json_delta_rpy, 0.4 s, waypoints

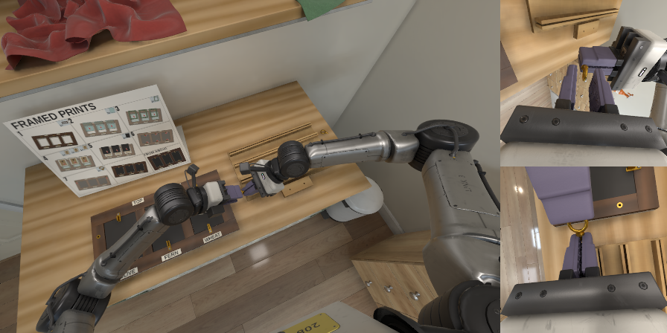R 380 -77 950, -3 70 -71, 100 5 0, 2. L 376 -30 979, 3 -81 -59, 0 -59 81, 20. Base. Head -20 66. Camera 216 -20 1521, 38 -14 -91, -34 -94 0

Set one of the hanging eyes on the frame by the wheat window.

{"right": {"position": {"x": 0.1, "y": 0.0, "z": 0.1}, "grip": 0.00}, "left": {"position": {"x": 0.6, "y": -9.2, "z": -6.4}}, "base": {"forward": 0.0, "left": 0.3, "turn_left": 0.0}}
